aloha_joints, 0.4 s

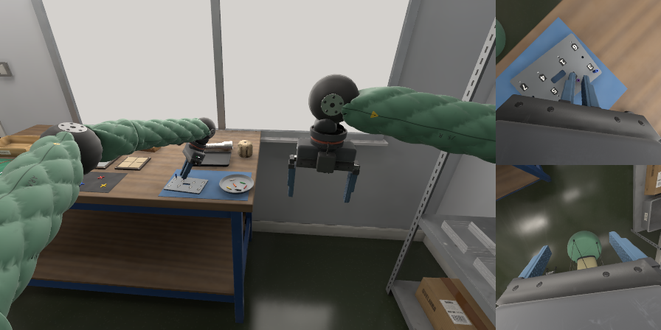R joints 96 36 -81 118 -81 98 -98, 639 -49 230, 0 0 -100, 0 -100 0, 110. L joints 93 30 -111 52 89 -102 148, 974 443 31, -31 39 -87, 79 62 0, 13. Torso joints 616. Camera 156 18 551, 86 17 -47, 19 -98 0
[1.631, 0.530, -1.944, 0.903, 1.547, -1.773, 2.575, 0.12, 1.673, 0.635, -1.419, 2.056, -1.407, 1.719, -1.703, 1.00, 0.616]

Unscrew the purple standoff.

[1.674, 0.603, -1.981, 1.112, 1.402, -1.628, 2.279, 0.12, 1.671, 0.636, -1.420, 2.058, -1.409, 1.718, -1.702, 1.00, 0.618]
